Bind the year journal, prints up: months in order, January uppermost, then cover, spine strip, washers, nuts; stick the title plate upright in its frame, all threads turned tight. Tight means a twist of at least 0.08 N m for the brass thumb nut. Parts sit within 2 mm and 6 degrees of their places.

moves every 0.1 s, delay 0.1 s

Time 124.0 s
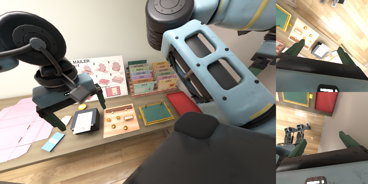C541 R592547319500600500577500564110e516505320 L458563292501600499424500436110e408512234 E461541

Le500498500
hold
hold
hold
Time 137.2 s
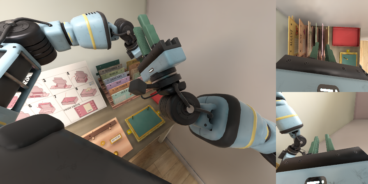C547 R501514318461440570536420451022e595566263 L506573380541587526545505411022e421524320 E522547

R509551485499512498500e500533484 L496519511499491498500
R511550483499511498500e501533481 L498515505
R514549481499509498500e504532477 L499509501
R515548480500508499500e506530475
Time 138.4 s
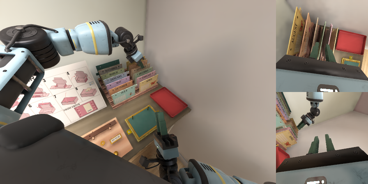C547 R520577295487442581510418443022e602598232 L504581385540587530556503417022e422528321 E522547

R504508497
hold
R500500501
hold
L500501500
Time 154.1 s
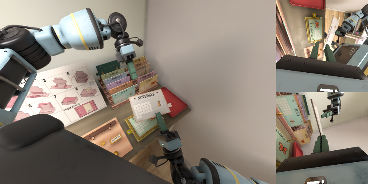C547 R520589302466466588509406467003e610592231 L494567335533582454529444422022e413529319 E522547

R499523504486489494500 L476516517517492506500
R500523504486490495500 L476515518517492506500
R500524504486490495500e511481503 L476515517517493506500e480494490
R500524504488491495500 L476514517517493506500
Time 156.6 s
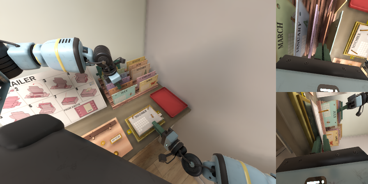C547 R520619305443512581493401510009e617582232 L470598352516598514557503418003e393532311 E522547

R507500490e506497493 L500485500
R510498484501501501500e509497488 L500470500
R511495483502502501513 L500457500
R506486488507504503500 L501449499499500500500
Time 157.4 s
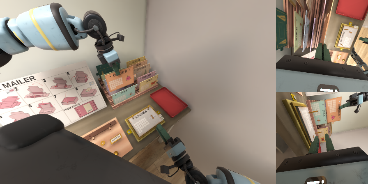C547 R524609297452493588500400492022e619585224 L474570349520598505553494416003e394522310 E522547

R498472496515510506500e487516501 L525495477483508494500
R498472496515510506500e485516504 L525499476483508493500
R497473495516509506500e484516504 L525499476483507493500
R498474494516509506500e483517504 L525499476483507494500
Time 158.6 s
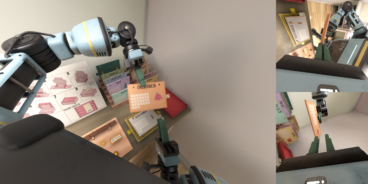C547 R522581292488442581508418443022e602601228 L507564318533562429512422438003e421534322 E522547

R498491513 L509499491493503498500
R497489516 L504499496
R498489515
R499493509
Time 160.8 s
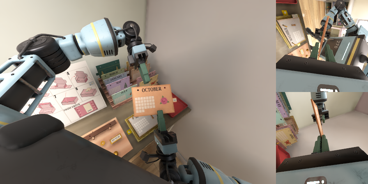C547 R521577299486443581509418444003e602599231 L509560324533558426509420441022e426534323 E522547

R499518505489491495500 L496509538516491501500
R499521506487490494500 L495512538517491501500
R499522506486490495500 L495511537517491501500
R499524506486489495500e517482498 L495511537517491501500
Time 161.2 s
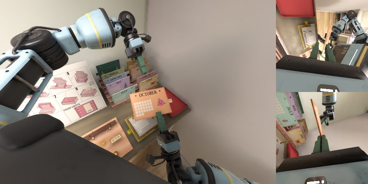C547 R520585301473458587509409459003e608594230 L507562341540573444518434427022e426530322 E522547

R499523505486489494500e516480500 L495511537517491501500
R500523505486489494500e515481500 L495511538517491501500
R500524504486489495500e513482501 L495511538517491501500
R500523505486489495500 L495510538517490501500
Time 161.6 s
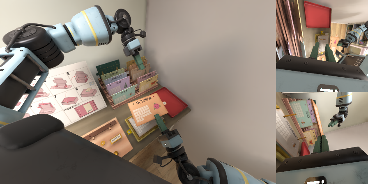C547 R520595304456479587506402480003e615587230 L504567357544584470530454416022e423528322 E522547

R500524504488491495500 L495509537517490501500
R500525502491493496500 L494509537517491502500
R501522501494496497500 L494509537517491501500e497495499
R501516501497498499500 L494509538517491501500e498496499
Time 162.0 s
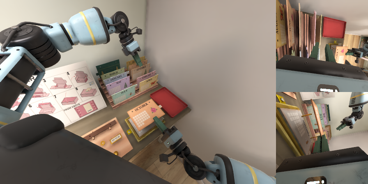C547 R520605305443498582501400498003e618582230 L501571373544590498543477413022e422527321 E522547

R500511500 L494512535516492501500
R499508500 L495519530514492501500
R500505500 L497521522510494500500
L498519511505497500500
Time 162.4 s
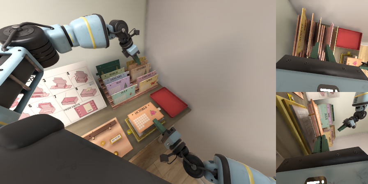C547 R520611305442500581500400500003e617583230 L499577388541588525554498416022e421527321 E522547

L499513504502499500500
L500506500
hold
hold
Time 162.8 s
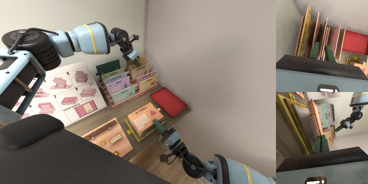C547 R520612305442500581500400500003e617583229 L498583391540587530557502418022e421530321 E522547

hold
R500503500499500499500 L500508501
R500507500497500497500 L500517500
R500510501495500496500 L500522500
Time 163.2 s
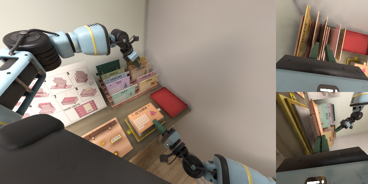C547 R520613305442502581499400502003e617583229 L498585392540587530557502418022e421530322 E522547

R499511501495500496500 L500520500500500500478
R500511500495500497500 L500512500
R500509500496500498510e500495506
R500505500498500499507
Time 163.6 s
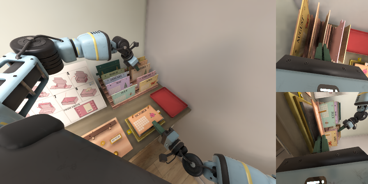C547 R520617305442511581494401509003e617582231 L498591391540587530557502418003e421534322 E522547

hold
hold
hold
R503500495 L500494500
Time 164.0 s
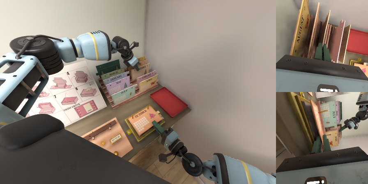C547 R520618305442512581493401510009e617581232 L498591391540587530557502418003e421534322 E522547

R507500490 L500484500
R510498485501501500500 L500469500
R511495482503502501513 L500457500
R506487487507504503500 L500449498
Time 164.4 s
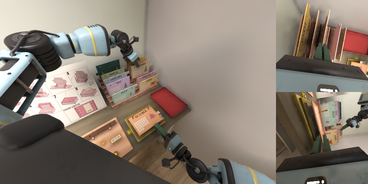C547 R523617300443511581494401509009e619581228 L498582391540587530557502418003e421531322 E522547

R501479494511507504500 L501449492498501500500e501475495
R498475496514509505500 L503463477492503497500
R497473496515509506500e490516499 L504480462486506495500
R497473496515510506500e488516501 L504494454484507494500
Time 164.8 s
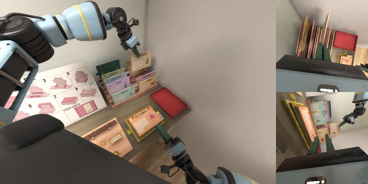C547 R524607297453490588501401489022e618587223 L499563382545587519553491416003e418522320 E522547

R497473496515510506500e486517501 L505500451483508494500
R498473495515510506500e485517501 L505503451482508494500
R498474495515509506500e485517503 L505503451482508493500
R498473495515509506500e483517504 L505503450483508493500
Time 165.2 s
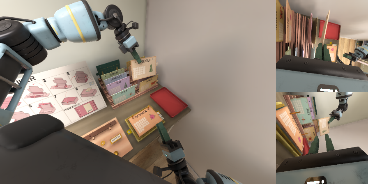C547 R523596295467470589506405470022e613593223 L502563364553585495543468415003e413524319 E522547

R498474494515510506500e482516505 L505504450483508493500
R498475494514509506500e482513506 L505502451482508493500
R498479494513508505500e484512506 L504502451482508494500
R499485496509506504500 L504502451483508494500
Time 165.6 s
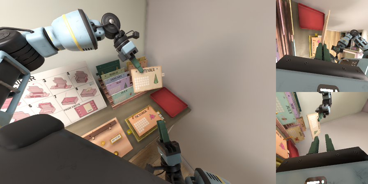C547 R522585293482449584509414449022e606599225 L504564342559574468528444422003e408529318 E522547

R500490498505504502500 L504501451483508494500
R500495499503502501500 L504500454483507494500
R499498501 L503501459485507494500
R499495507 L502500470489505495500
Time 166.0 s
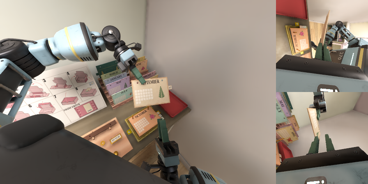C547 R522582292488442581508419443022e602602227 L506564322560558445514424436003e404536317 E522547

R498491513 L501500482493503497500e497504499
R498489516 L501500492
R498489515
R498493509 L500500500
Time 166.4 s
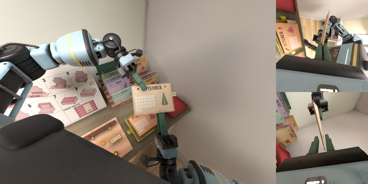C547 R521577297488442581508419442022e601601230 L506564315560550438508419443003e403538317 E522547

hold
hold
R501500500500500500478
hold
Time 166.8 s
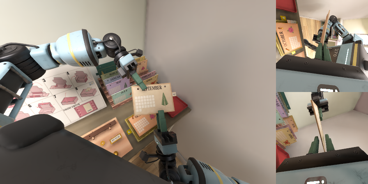C547 R521576299488442581508419443021e601600231 L506564315560550438508419443003e403538317 E522547

R500500500
hold
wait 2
L500500500500500500519
hold
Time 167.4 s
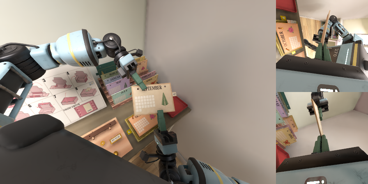C547 R521576299488442581508419443003e601600231 L506564315560550438508419443003e403538317 E522547

hold
hold
L500498503
L499495507
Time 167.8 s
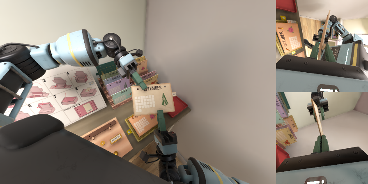C547 R521576299488442581508419443003e601600231 L506564315560550438508419443022e403538317 E522547

R500502501499499500500 L498490516
R500504501497498499500 L496485528501499501500
R500509502495496498500 L495487538505497502500
R500514504492493496500e513489498 L494495545511495504500
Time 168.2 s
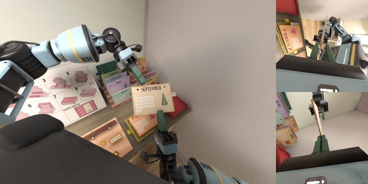C547 R521577299487444582509417444003e601600231 L505560322560551438509419442022e406537318 E522547

R500518505489491495500e516485498 L492503547514494506500
R500521506487490495500e517485496 L492506547515493506500
R499523506486490495500e517485496 L492509547516493506500
R499523505486490494500 L492508548516493506500
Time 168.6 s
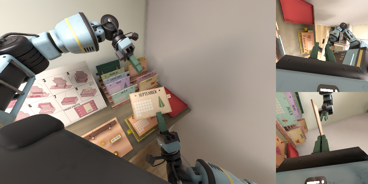C547 R521585301473458586509409458003e608595229 L502560342560565454520432430022e409533319 E522547

R500523504485489494500 L492508548516493506500
R500523504485489495500 L491507547516493506500
R500523505486490495500 L492507547516493506500
R500524504487490494500e511482503 L491507547516493506500
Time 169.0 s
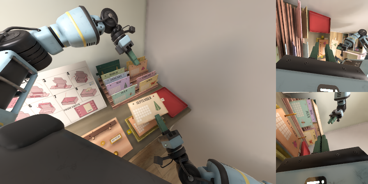C547 R520595303456480588506402480003e615588228 L498563363557579477533452419022e414530320 E522547

R501525503488491495500e509484504 L491507548516493506500
R501525502491493496500 L491506548516492506500e513492501
R500522501494496498500 L492506547516492506500
R500515501 L492506547516493506500
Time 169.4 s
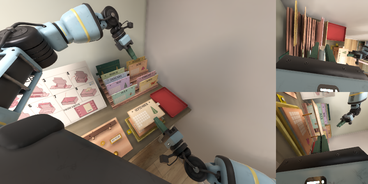C547 R520606304444498583501400498003e618582229 L493566383550586502546475415022e419527321 E522547

R500511500 L492511543515494505500
R500508500 L493517537513495504500
R500505500 L495520526509496503500
L498518513505498502500
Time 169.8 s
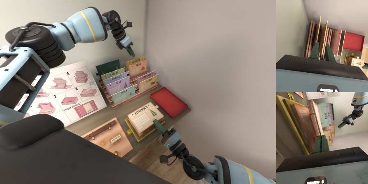C547 R520611305443500582500400500003e617584228 L489570402542587525555498416022e426528322 E522547

L500512504
hold
hold
L500500500
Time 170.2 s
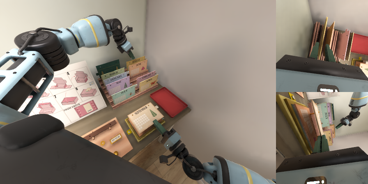C547 R520612305443500582500400500003e617584228 L489576405540587530556502417022e427531323 E522547

hold
hold
R500503500498500499500 L500508500500499500500
R500506500496500497500 L500517500
R500509500495500496500 L500521500
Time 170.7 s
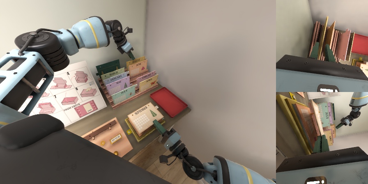C547 R520612305443502582499400502003e617584229 L489578405540587530557502418022e427531323 E522547

R500510500495499496500 L500519500500499500478
R500510500495500497500 L500511500
R500508501496500498510
R500504501498500498507
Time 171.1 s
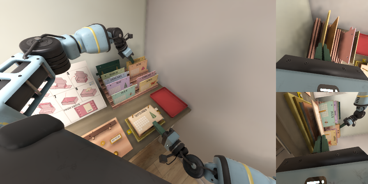C547 R520616305443511582494401509002e617582230 L489584405539587531558503418003e426535323 E522547

R500501500499500499500
hold
R500500499
R503500495 L500493500
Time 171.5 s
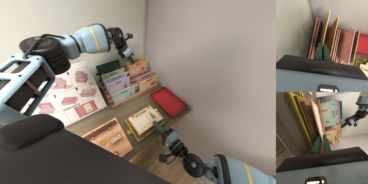C547 R520617305443512581493401510009e617582231 L489584405539587531558503418003e426535323 E522547

R506500490 L500484500
R510498485501501501500e508497487 L500469500
R511495483503502501513 L500457499
R506487487507504503500 L501449497499501500500
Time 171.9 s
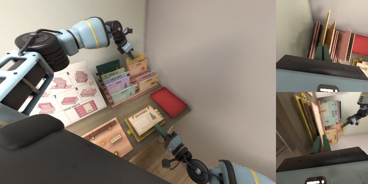C547 R524617300444511582493401509009e620581227 L489575405540587531558502418003e427532323 E522547

R500480493511507504500 L502451491497502499500
R497475497514508505500 L505465473492503497500
R497474497515509506500 L508483455487506495500
R497473496516509506500e488518500 L510497446484507494500e474498495
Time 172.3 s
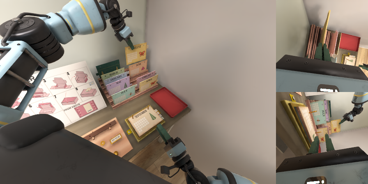C547 R524608297453494588500400493022e619586222 L490557397543587522554494416003e427523321 E522547

R497473496516509506500e486517503 L511505443483508494500e475502496
R497473496515510506500e485517504 L511508442483508493500
R497474496515510506500e483517504 L511507441482508493500
R497474495515509506500e483516504 L510508441482508494500
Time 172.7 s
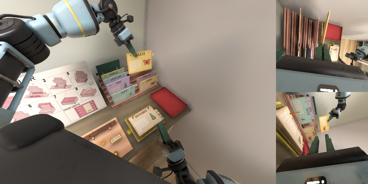C547 R523596295467470589506405470022e613593223 L496558372553585495543469415003e416523319 E522547

R498474495515509506500e482515505 L511508442483508493500
R499477495514509506500e483514506 L511507442483508493500
R498479495513508505500 L510506442482508493500
R499485496509505503500 L510506442482508493500
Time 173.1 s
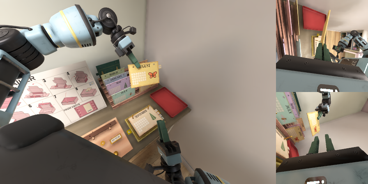C547 R522585293483449584509414449022e606599225 L501561347559574469529444422003e408528318 E522547

R499491498505503502500 L510506442482508493500
R500496499503502501500 L510505445483508494500
R499498500 L508505451485507495500e495513499
R499495507 L506504464489505496500
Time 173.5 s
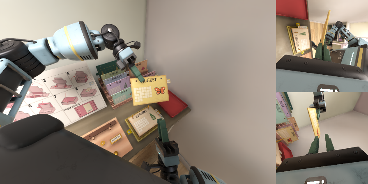C547 R522582292488442580508419442022e602602226 L505563323560558445514424436003e405536317 E522547

R498490513 L503502477493503497500
R498488516 L501500490
R498490516 L500501497
R499494510
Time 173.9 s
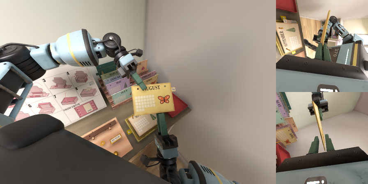C547 R521577297488442580508419442022e601601229 L506564315560550438509419442003e403539317 E522547

R499498503
hold
R500500500500500500478
R500500500
hold
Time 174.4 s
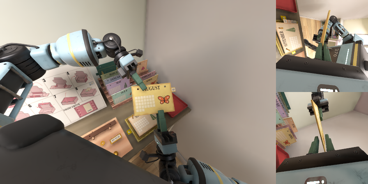C547 R521576299488442580508419442018e601601231 L506564315560551438509419442003e403539317 E522547

hold
hold
hold
L500500500499500500519
hold
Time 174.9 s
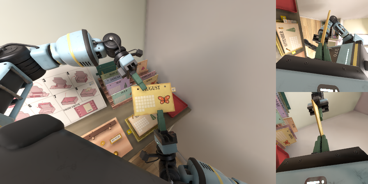C547 R521576299488442580508419442003e601601231 L506564315560550438509419442003e403539317 E522547

L500500500500500500500
hold
L500498503
L499494509
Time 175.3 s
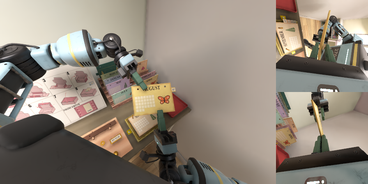C547 R521576299488442580508419442003e601601231 L506564315560550438509418443022e403539317 E522547

R500502500499499500500 L496490518501500501500
R500504501497498499500e504495501 L492487529504499503500
R500508502494496498500 L489493529508497506500
R500514504492494497500 L485506521512496509500
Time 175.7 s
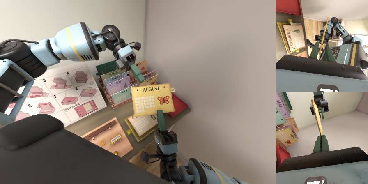C547 R521578299485444582508417445003e601600231 L504559324559555441512421439022e405537318 E522547

R499519504489491496500 L482517515514495511500
R499521505487490495500 L481519513514495511500
R500523506486490494500 L482519514515495511500
R500524505486489494500e517482499 L482519514515495511500
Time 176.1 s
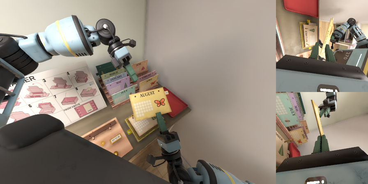C547 R520586301471460587509408461003e607596229 L496566331552574457528438427022e402532316 E522547

R499523504486489495500e516481500 L481518513515495511500e491489494
R499523505486490495500e514482500 L481518513515495512500
R500523504486490494500 L481517513515495512500
R500524504486490494500 L480518514515495511500
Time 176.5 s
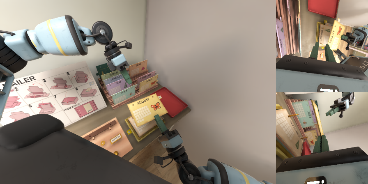C547 R520596303455482587506402482003e614589228 L488575337540589479543462418022e398528313 E522547

R500524503488491495500 L480517514515495511500
R501525502491493497500 L481517514515495511500
R501522501494496498500e502497501 L482520512514496511500
R500516501497498499500 L484525511512496510500
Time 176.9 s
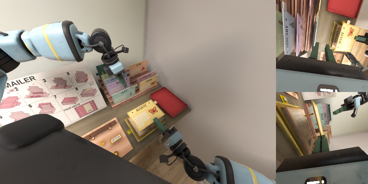C547 R520607304444499583501400499003e618584228 L479583343525597503553489416022e395527311 E522547

R499510500 L489525508509497507500
R500508500 L494521504
R500505500 L498513501501500501500e502501501
L499506500
